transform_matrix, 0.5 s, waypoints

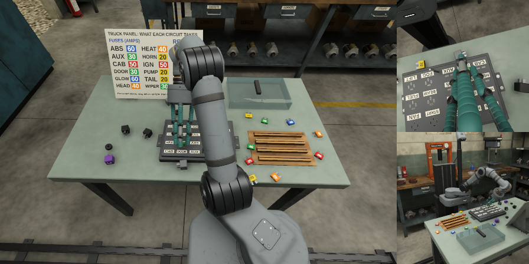R 383 244 83, -68 1 -73, -36 87 35, 34. Base. Head 2 54. Camera 14 171 646, 59 2 -81, 3 -100 0
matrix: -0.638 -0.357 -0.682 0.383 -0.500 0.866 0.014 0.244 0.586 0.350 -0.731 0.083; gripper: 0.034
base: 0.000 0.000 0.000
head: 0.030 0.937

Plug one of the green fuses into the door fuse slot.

matrix: -0.623 -0.359 -0.694 0.382 -0.490 0.872 -0.011 0.244 0.610 0.333 -0.719 0.073; gripper: 0.025
head: 0.028 0.936
